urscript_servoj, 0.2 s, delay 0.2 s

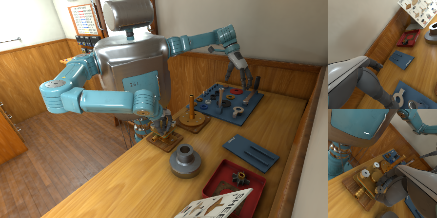R joints 98 25 -98 90 -57 64 113, 439 -24 936, 0 0 -100, -51 86 0, 16, tips 13 29 124, 26 60 125, 6 60 125. L joints 122 86 -99 128 75 -73 45, 445 357 1051, 0 0 -100, -100 0 0, 96, tips 15 12 123, 24 -106 124, 6 -106 125. Torso joints 277. Base. Camera 959 -231 1397, -78 33 -54, 44 89 -9
servoj([1.7137, 0.4420, -1.7044, 1.5641, -0.9872, 1.1092, 1.9779]) # right
rq_move(213) # right
set_thumb([0.013, 0.029, 0.124]) # right
set_index([0.026, 0.060, 0.125]) # right
set_middle([0.006, 0.060, 0.125]) # right
servoj([2.1353, 1.4973, -1.7281, 2.2377, 1.3140, -1.2766, 0.7773]) # left
rq_move(0) # left
set_thumb([0.015, 0.012, 0.123]) # left
set_index([0.024, -0.106, 0.124]) # left
set_middle([0.006, -0.106, 0.125]) # left
set_torso([0.277])
set_base([0.000, 0.000, 0.0000])

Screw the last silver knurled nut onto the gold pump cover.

servoj([1.7157, 0.4452, -1.7071, 1.5705, -0.9894, 1.1082, 1.9834]) # right
rq_move(194) # right
set_thumb([0.013, 0.025, 0.124]) # right
set_index([0.026, 0.064, 0.125]) # right
set_middle([0.006, 0.064, 0.125]) # right
set_index([0.024, -0.105, 0.124]) # left
set_base([0.000, 0.000, 0.0001])
